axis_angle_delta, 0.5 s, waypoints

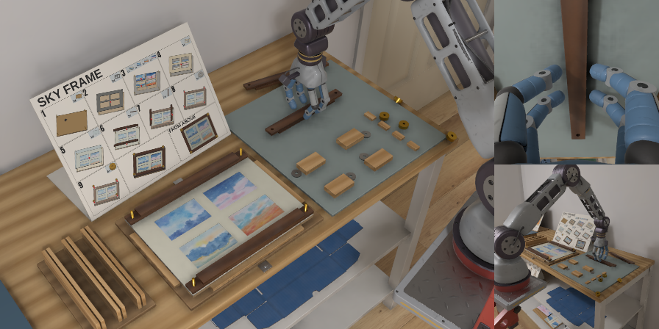R 862 -147 838, 0 0 -100, 99 -17 0, 32, tips 19 -24 147, 18 24 147, -18 24 147, -18 -24 147. Base. Camera 155 914 1919, 45 -53 -72, -76 -65 0

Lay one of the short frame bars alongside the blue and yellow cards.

position: 0.0 0.1 -1.4; rotation: -0.88 -0.47 -0.07 0.1; thumb: 0.0 0.0 0.0; index: 0.0 0.0 0.0; middle: 0.0 0.0 0.0; ring: 0.0 0.0 0.0
base: 0.0 0.0 0.0
